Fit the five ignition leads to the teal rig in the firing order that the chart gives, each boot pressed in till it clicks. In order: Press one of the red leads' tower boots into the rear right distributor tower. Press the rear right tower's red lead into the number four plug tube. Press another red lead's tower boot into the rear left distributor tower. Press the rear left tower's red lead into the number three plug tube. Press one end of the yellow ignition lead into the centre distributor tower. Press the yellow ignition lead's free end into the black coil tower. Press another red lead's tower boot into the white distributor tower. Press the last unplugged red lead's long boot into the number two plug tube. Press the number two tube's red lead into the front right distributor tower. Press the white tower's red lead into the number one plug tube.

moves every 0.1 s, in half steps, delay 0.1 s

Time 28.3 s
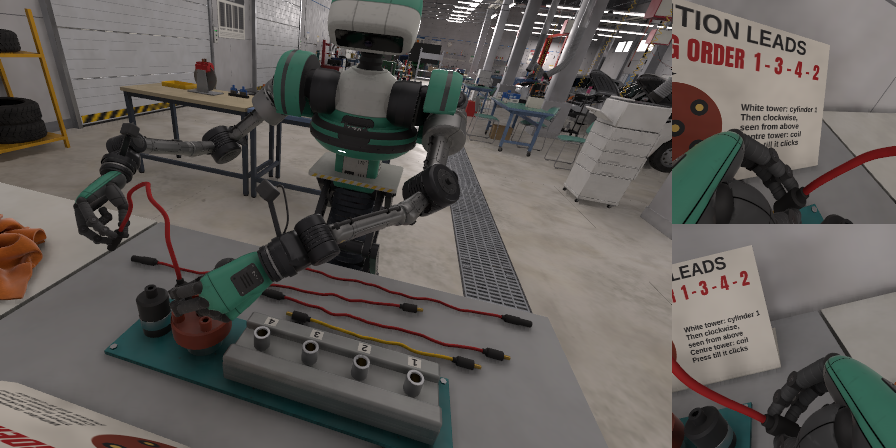C529 R401591387557568454437500423010t507535623i524557624m504563625r490543556l478542551e419577506 L451589349423555531538500593012t514467624i523440625m506439625r490457556l478458551e560561413

Rt509530487m499480491
Rt511527488i498492496m494483492 Lt503472488i499514494m499514493
Rt512524490i498493497
Rt512523491
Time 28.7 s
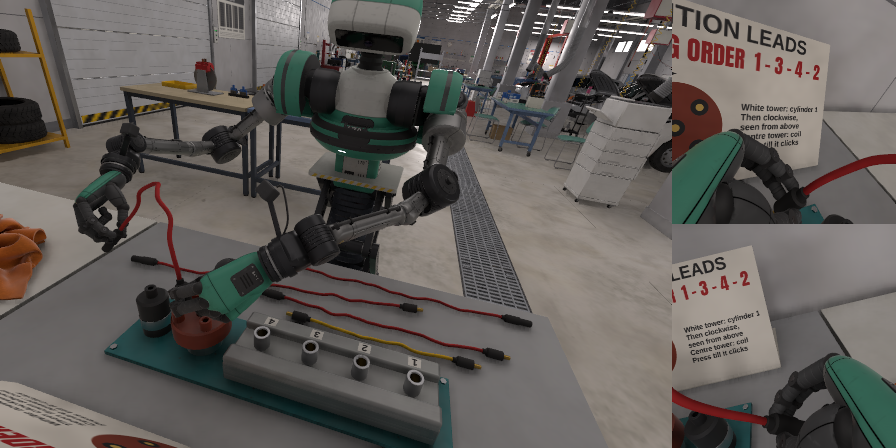C529 R401591387557568454437500423007t506537622i523557623m509562625r490543556l478542551e418577506 L451589349423555531538500593012t514467624i524440625m506439625r490457556l478458551e560561413

Rt512525489i498490496m497482491
Rt510528487i498487495 Lt504471487i497513495m499515493
Rt509529486i498486494
Rt507531485
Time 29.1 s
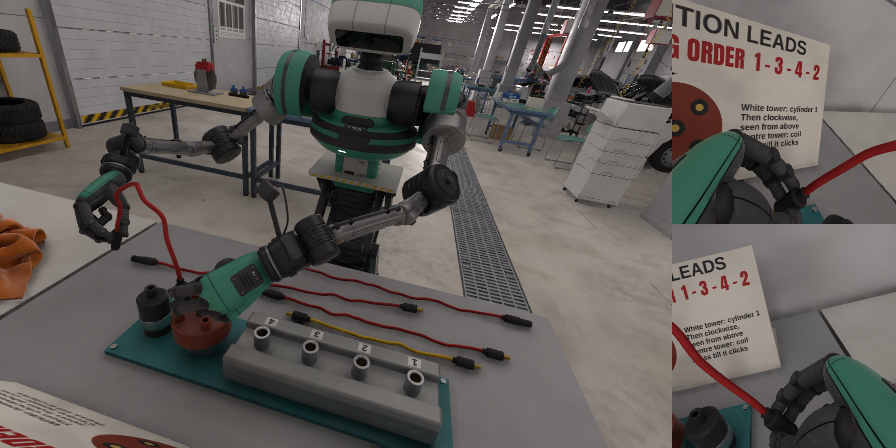C529 R401591387557568454437500423010t512536623i522560624m506560624r490543556l478542551e418577506 L451589349423555531538500593012t514467624i525440625m506439625r490457556l478458551e560561413

Ri498484493
Rt507532484m500483491
Ri498483493m500482491 L499502502
L491510506
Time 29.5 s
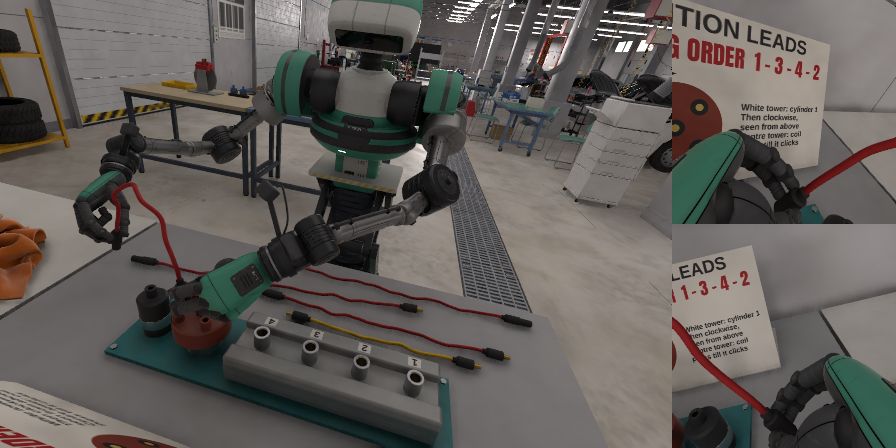C529 R401591387557568454437500423011t513535623i522560624m508561625r490543556l478542551e418577506 L451589349423555531538500593012t514466624i524440625m506439625r490457556l478458551e560561413

L485516512
L481522515
Rt507532485i498485494m495483491 L483522515
L486516510
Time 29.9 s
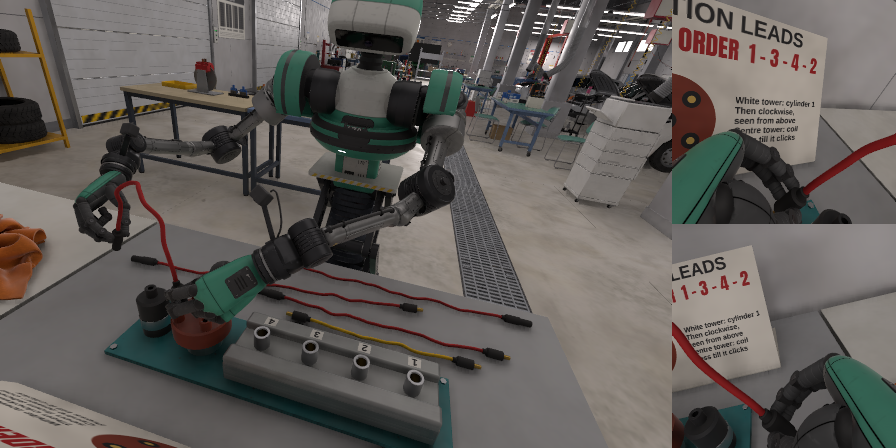C529 R401591387557568454437500423012t513534623i523560624m510561625r490543556l478542551e418577506 L448592351423555532538500593012t514466624i524440625m506439625r490457556l478458551e558562414

L491508504
Rt506533484i499483493 L491506504
Rt506535482i499482492m499482490 L491506504
L489506505
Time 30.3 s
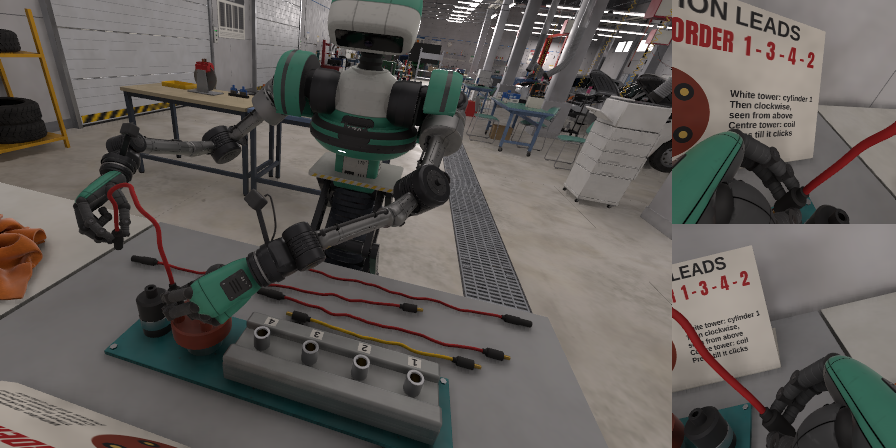C529 R401591387557568454437500423012t514534624i524561625m507561625r490543556l478542551e418577506 L446595352423555531538500593012t514466624i524440625m506439625r490457556l478458551e556562415

L491504504
Rt506535483i496484494m495481490 L491504504
L495504503
Rt508534483i496485494 L497506503
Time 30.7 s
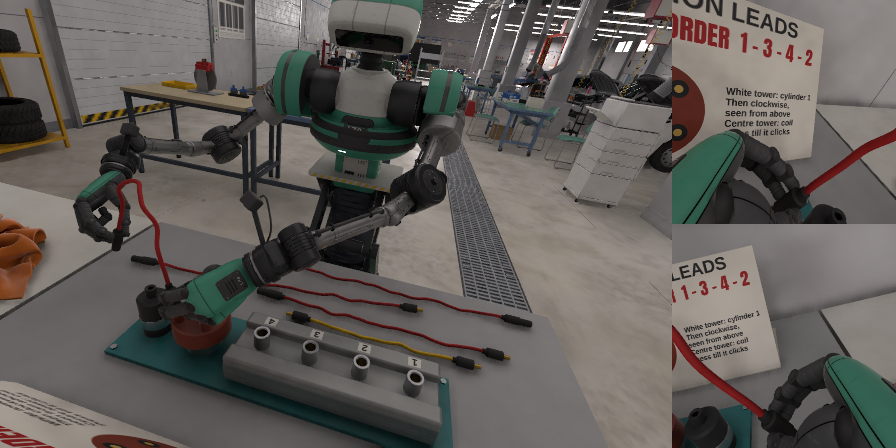C529 R401591387557568454437500423012t514534623i525560624m510561625r490543556l478542551e418577506 L444595353423555531538500593012t514467624i524440625m506439625r490457556l478458551e554562416

Rt508533484i497485494 L500506500t505470487i497515494
L505506497
L511506495
L513506493
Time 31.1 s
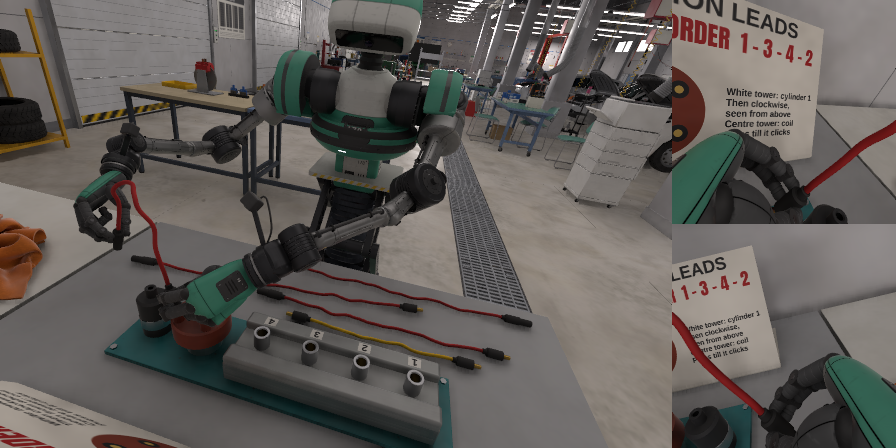C529 R401591387557568454437500423012t515533624i524561624m510561625r490543556l478542551e418577506 L445595353423555531538501593012t516467624i524440625m506439625r490457556l478458551e554562416

R500500500 L515506492
L515506492
L513506493
L507508496t502471487m499513493
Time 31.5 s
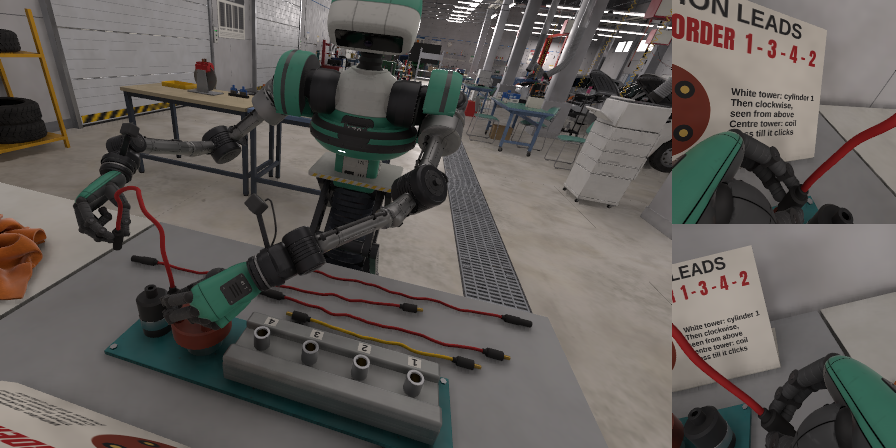C529 R401591388557568454437500423012t515533624i524561624m510561625r490543556l478542551e418577506 L446596352423555531538501593011t517466624i525440625m506440625r490457556l478458551e555562416

L503510497
L502514500t501472488i497515494m500512494
L502514500
Rt507532485i497486495
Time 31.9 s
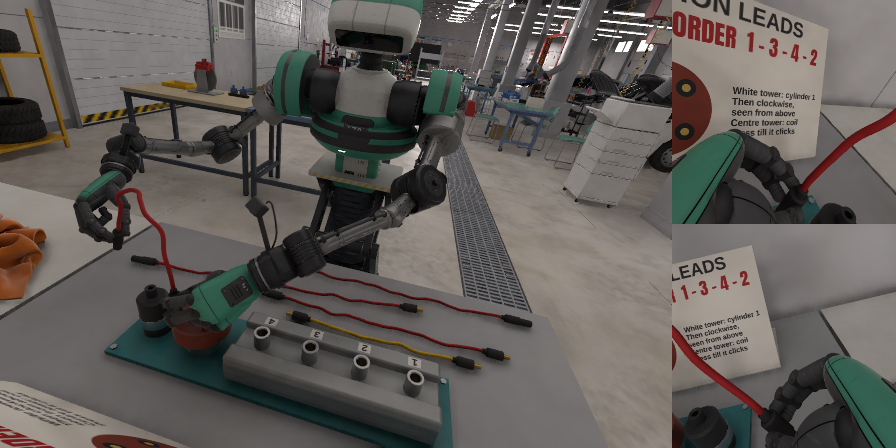C529 R401591388557568454437500423012t515533624i524561624m510561625r490543556l478542551e418577506 L447597351422555531538501593011t517466624i525440625m506440625r490457556l478458551e554562416

hold
hold
hold
Lt500473488i496514494
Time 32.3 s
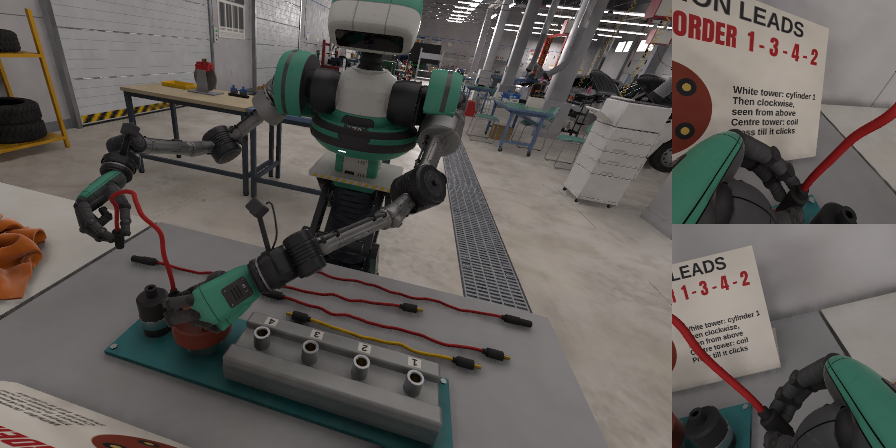C529 R401591388557568454437500423013t517533624i524561625m510560625r490543556l478542551e418577506 L447597351422555531538500593011t517466624i525440625m506440625r490457556l478458551e554563416

hold
Rt504531485 L501510498500502498500
L500512498500506498500t501470486i496517493m499514493
L500516498500510498500t501468485i496518493m499515493e481484499
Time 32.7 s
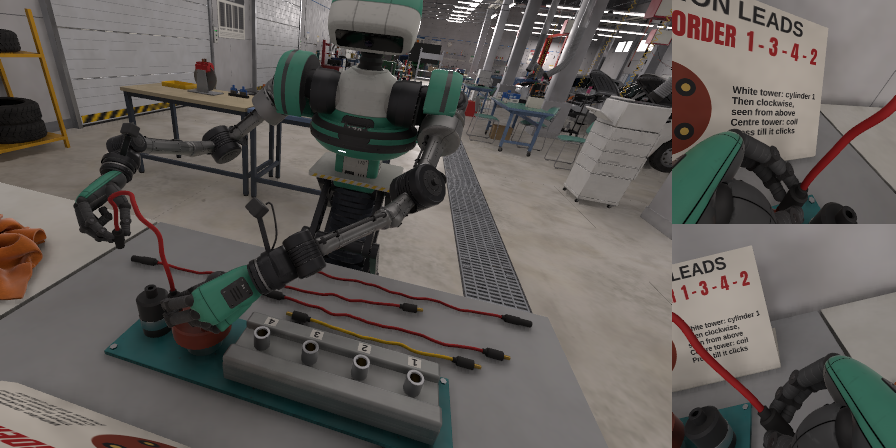C529 R401591388556568454437500423013t517533624i524561625m510560625r490543556l478542551e418577506 L446597351423555532539501592011t517466624i525439625m506440625r490457556l478458551e554562416

Rt504532485 L500520500502510500500i496519492e477480500
L502522500501504498500m499515492e488492501
L502524500501488496500e518514499
L502528501501476496500e542526495
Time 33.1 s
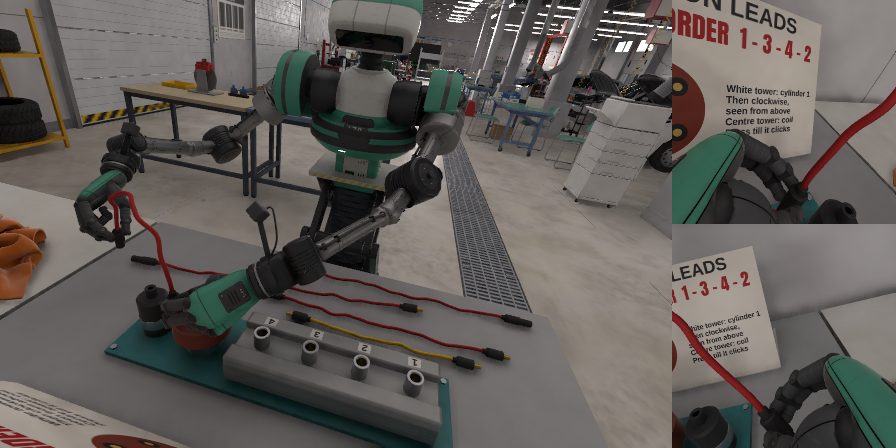C529 R401591388556568454437500423013t517533624i524561625m510560625r490543556l478542551e418577506 L446598351424555535542500591011t517466624i524439625m507440625r490457556l478458551e550559416

L505530503500472498500t502466483i496518493e544522495
L502530501i496519493e524510498
L500524500501506496500e492496500
L500522498501520496500i497520492m499516492e467490506
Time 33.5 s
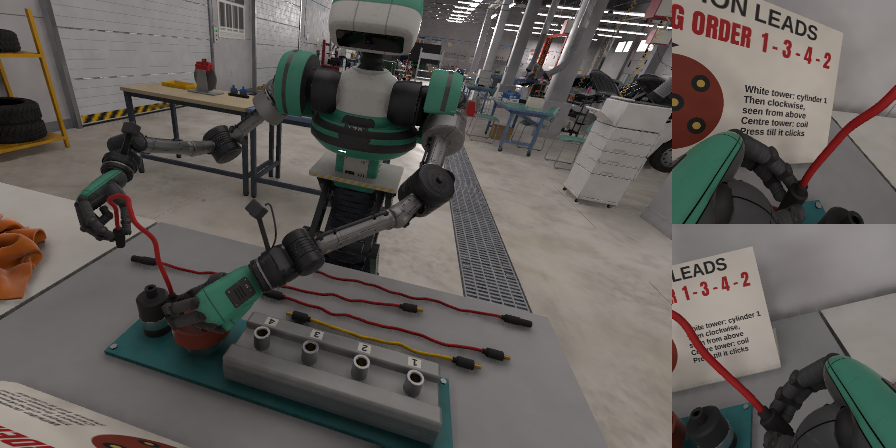C529 R402590388556568454437500423013t517533624i524561625m510560625r490543556l478542551e418577506 L446599351419554524529501596011t519465623i524438626m507440624r490457556l478458551e558562415

L498522500501516498500e471492507
L499520502e487500505
Lt499467484i496519493m497515493e495504503
hold
